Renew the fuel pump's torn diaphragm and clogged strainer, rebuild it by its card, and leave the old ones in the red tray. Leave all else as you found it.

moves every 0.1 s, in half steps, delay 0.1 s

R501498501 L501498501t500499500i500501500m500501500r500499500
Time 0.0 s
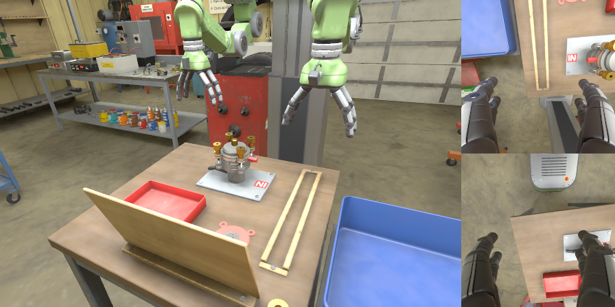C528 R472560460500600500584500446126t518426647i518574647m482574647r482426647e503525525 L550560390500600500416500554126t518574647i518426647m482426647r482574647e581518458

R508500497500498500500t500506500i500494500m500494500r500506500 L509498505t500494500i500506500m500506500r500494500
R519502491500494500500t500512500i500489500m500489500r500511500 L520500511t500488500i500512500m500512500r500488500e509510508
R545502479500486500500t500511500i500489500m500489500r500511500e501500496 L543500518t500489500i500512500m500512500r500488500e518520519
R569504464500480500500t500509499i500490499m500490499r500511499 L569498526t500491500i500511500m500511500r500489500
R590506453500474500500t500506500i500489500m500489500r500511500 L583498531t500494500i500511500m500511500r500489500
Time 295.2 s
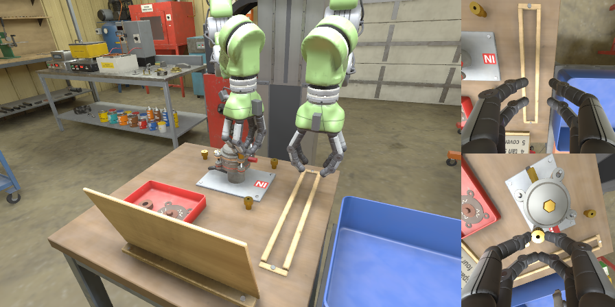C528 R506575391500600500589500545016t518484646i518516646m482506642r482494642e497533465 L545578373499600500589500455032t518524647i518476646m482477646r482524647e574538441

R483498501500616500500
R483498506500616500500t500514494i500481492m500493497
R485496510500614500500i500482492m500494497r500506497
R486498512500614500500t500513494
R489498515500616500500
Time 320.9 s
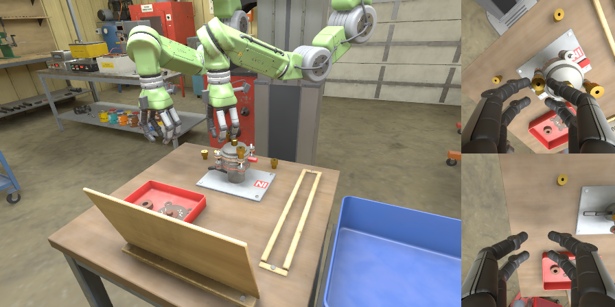C528 R447578423501600500589499455032t518476647i518524647m482524647r482476647e484533488 L492575416500600500553500415025t518521647i518479647m482480647r482520646e559535447

hold
hold
hold
L501498501499504501500t500494500i500505500m500505500r500496501
L501498501499508501500
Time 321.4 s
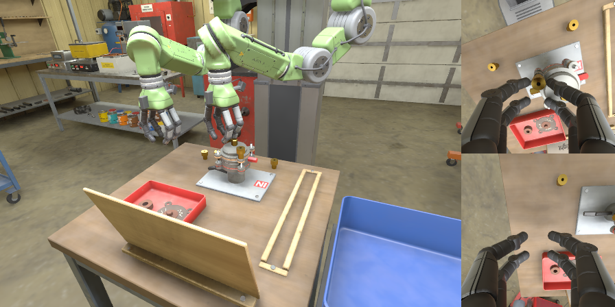C528 R447578423501600500589499455032t518476647i518524647m482524647r482476647e484533487 L493575415500600500569500427025t518520647i518479647m482480647r482520646e559536447

L500500503500512500500i500505500m500505500r500496500
L499500504500520500500t500496498i500505498m500505498r500495498
L497498509500556500500t500490495i500513494m500513494r500487494
L496498516500594500500t500484493i500521491m500519491r500481491
L496498519500612500500t500484493i500522490m500517492r500483492
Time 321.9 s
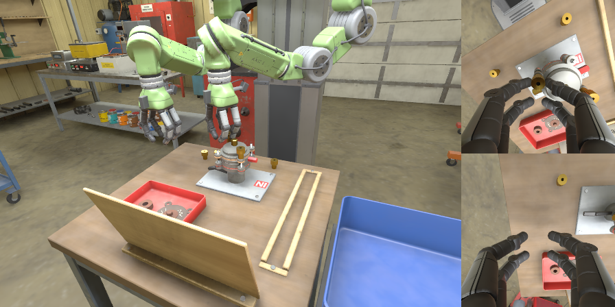C528 R447578423501600500589499455032t518476647i518524647m482524647r482476647e484533487 L492575416500600500550500413017t519516647i518483646m482488645r482512645e559535448

L501498520500614500500t500484493i500522490
L506498520500616500500i500522490
L509498517500616500500
L512498517500616500500
L515498514500614500500
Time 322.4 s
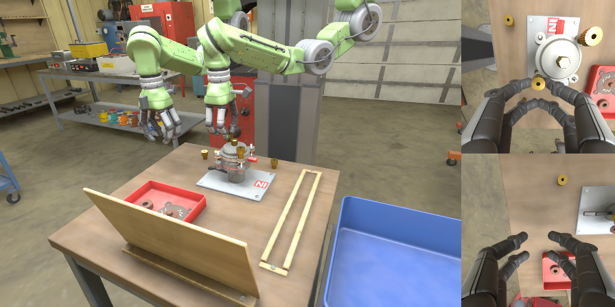C528 R447578423501600500589499455032t518476647i518524647m482524647r482476647e484533487 L492575421500600500438500422016t519515646i518484646m482495642r482506642e562529450

L519498509500614500500
L519498506500616500500
L520498502500616500500
L520496496500616500500
L518498492500616500500
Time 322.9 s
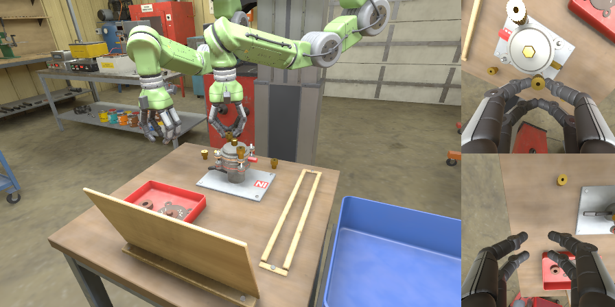C528 R447578423501600500589499455032t518476647i518524647m482524647r482476647e484533487 L497575423500600500402500519016t519515646i518484646m482495642r482506642e567524452

L517498491500614500500
L514496488500614500500
L511498485500616500500
L507498484499616501500
L504496484499608501500
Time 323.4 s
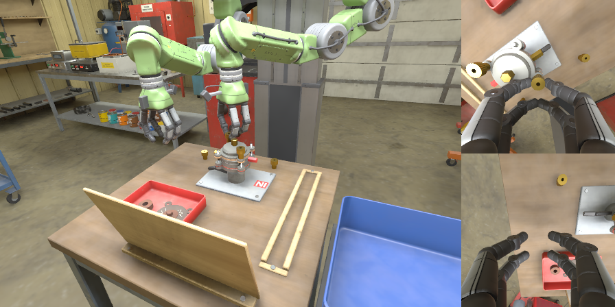C528 R447578423501600500589499455032t518476647i518524647m482524647r482476647e484533487 L500575420501600500461500592016t519515646i518484646m482495642r482506642e569520453

L501496490500566500500
L500498497500524500500
hold
hold
L501496501500494500500t500488495i500517493m500508496r500492496e499508499
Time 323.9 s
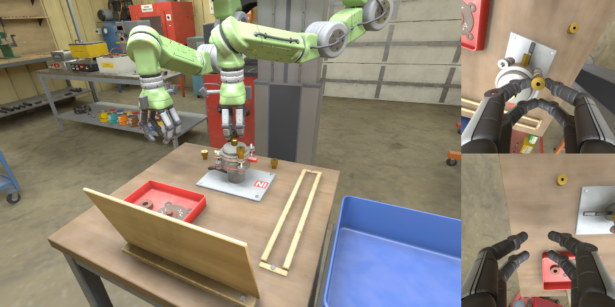C528 R447578423501600500589499455032t518476647i518524647m482524647r482476647e484533487 L501575418500600500513500599016t519515646i518484646m482495642r482506642e569520452

L500496503500484500500t500496499i500506498m500503499r500497499
L500498508499444501500t500501500i500499500m500499500r500501500
R501498501 L499498516499404501500t500501500m500499500r500501500
L496498519500386500500t500501499i500498500m500498500r500502500
L492500517500384500500t500501499i500497500m500498500r500502500
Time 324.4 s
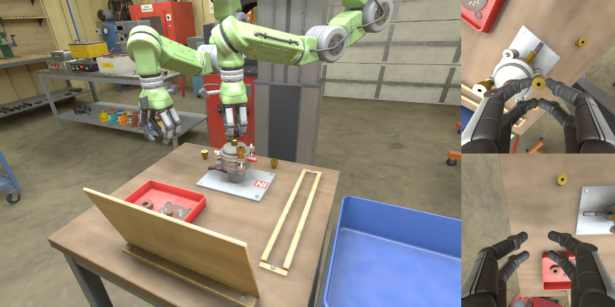C528 R447578423501600500589499455032t518476647i518524647m482524647r482476647e484533487 L500575419500600499472501596020t518518647i518483646m482493643r482507643e569523453

L489500515500382500500m500498500r500502500
L488500513501382501500t500501500m500497500r500503500
L486500509501384501500m500493502r500507502
L485500505500384500500m500491503r500508503
L483498501500382500500t500501500m500492503r500508503
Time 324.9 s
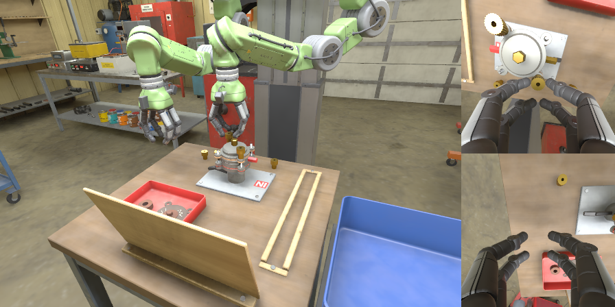C528 R447578423501600500589499455032t518476647i518524647m482524647r482476647e484533487 L497575422500600500402500519024t518519646i518480646m482489643r482511643e566529452

L484498496500384500500m500494502
L487498493500384500500r500503501
L488500489500382500500m500498501r500502501
L491500486500384500500
L495498485500384500500e490504493
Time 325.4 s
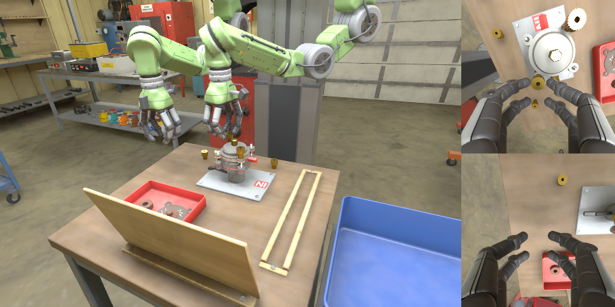C528 R447578423501600500589499455032t518476647i518524647m482524647r482476647e484533487 L492575421500600500439500421025t518520646i518480646m482480646r482519646e561534449

L500498486500384500500e496496496
L504500484500384500500e497500494
L507500484499382501500e500502494
L508498486499390501500e503502497
L507498493500432500500
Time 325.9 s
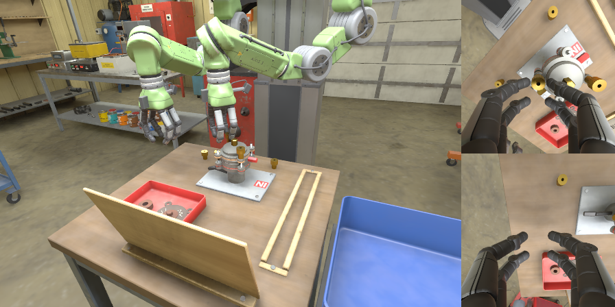C528 R447578423501600500589499455032t518476647i518524647m482524647r482476647e484533487 L492575416500600500544500410025t518520646i518480646m482480647r482520647e559535448

hold
hold
L501500501500500500500
hold
Lt500498500i500502500m500503500r500497500
L501498501500504500500t500496500i500504500m500505500r500495500
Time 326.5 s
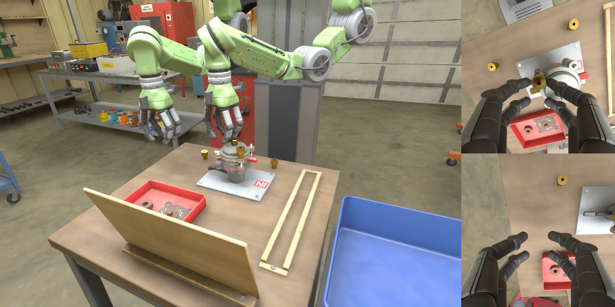C528 R447578423501600500589499455032t518476647i518524647m482524647r482476647e484533487 L493575415500600500569500427024t518520646i518480646m482480647r482520647e559535447

L501498501500508500500m500505500r500495500
L503498503500512500500t500499500i500504500
L502500504500520500500t500497499i500505498m500505498r500495498
L497500509500556500500t500491496i500514494m500513494r500487494
L495498514499594501500t500485494i500522490m500521490r500479490
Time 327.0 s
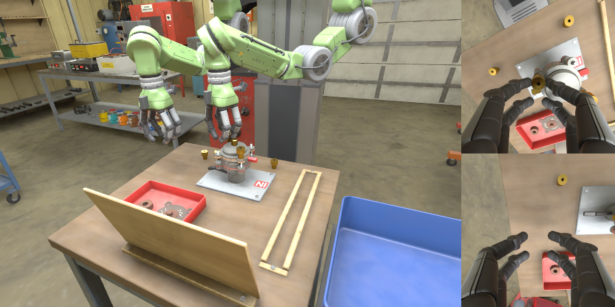C528 R447578423501600500589499455032t518476647i518524647m482524647r482476647e484533487 L492575416500600500557500418019t518517646i518483646m482487646r482513646e559535447

L499498518499612501500t500484493i500523489m500518491r500482491
L502498518500616500500t500484494i500523490m500514494r500486494
L505498518500616500500i500524490
L509498517500616500500
L513498515500614500500t500484493m500514493r500486493
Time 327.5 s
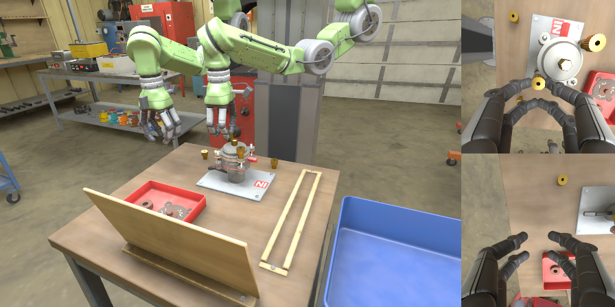C528 R447578423501600500589499455032t518476647i518524647m482524647r482476647e484533487 L492575420500600500456500410016t519516646i518484646m482494643r482505643e561531449

L516498512500614500500
L519498509500616500500t500485494i500523490m500513494r500487494
L519498506500616500500
L518498501500616500500t500486494i500521490m500512494r500488494e514488505
L520498496500616500500i500521491m500511494r500489494e513498504
